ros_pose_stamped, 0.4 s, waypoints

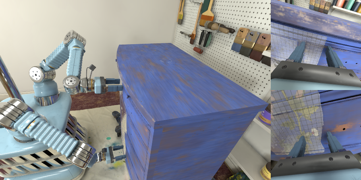R 537 -189 245, 99 9 -9, 9 -100 0, 65. L 534 -141 771, 99 6 -12, 6 -100 5, 64. Camera 469 -758 1147, 20 81 -55, 97 -22 3
right_pose: {position: {x: 0.5374, y: -0.1890, z: 0.2453}, orientation: {x: -0.737, y: -0.035, z: -0.674, w: 0.031}}
right_gripper: {position: 0.0646}
left_pose: {position: {x: 0.5345, y: -0.1410, z: 0.7707}, orientation: {x: -0.749, y: -0.039, z: -0.662, w: 0.003}}
left_gripper: {position: 0.0641}

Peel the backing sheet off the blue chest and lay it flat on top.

right_pose: {position: {x: 0.5425, y: -0.1896, z: 0.2454}, orientation: {x: -0.737, y: -0.038, z: -0.673, w: 0.035}}
right_gripper: {position: 0.0193}
left_pose: {position: {x: 0.5395, y: -0.1412, z: 0.7704}, orientation: {x: -0.748, y: -0.042, z: -0.662, w: 0.003}}
left_gripper: {position: 0.0248}
